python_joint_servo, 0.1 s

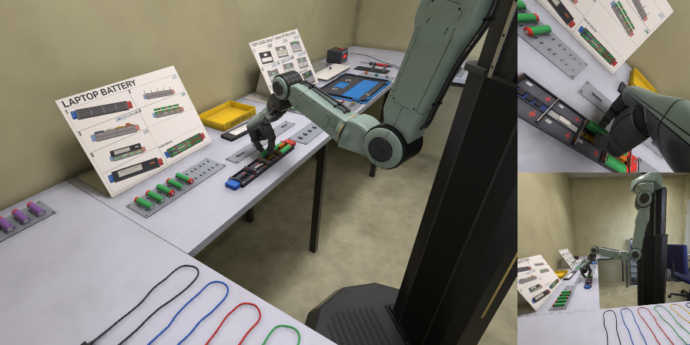R joints 59 4 101 -2 -74 -13, 336 -429 792, -19 -1 -98, 65 -75 -12, 5, tips 20 39 148, 22 71 150, 8 54 75, -13 51 67. Torso joints 673. Base. Camera 509 555 1334, -13 -84 -54, -99 16 -2
arm.servo_j([1.036, 0.068, 1.763, -0.033, -1.291, -0.232])
arm.gripper.move(0.005)
arm.move_thumb(0.020, 0.039, 0.148)
arm.move_index(0.022, 0.071, 0.150)
arm.move_middle(0.008, 0.054, 0.075)
arm.move_ring(-0.013, 0.051, 0.067)
torso.move(0.673)
base.move(0.000, 0.000, 0.000)

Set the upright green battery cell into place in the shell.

arm.servo_j([1.033, 0.066, 1.757, -0.034, -1.281, -0.230])
arm.gripper.move(0.000)
arm.move_thumb(0.022, 0.053, 0.144)
arm.move_index(0.023, 0.059, 0.146)
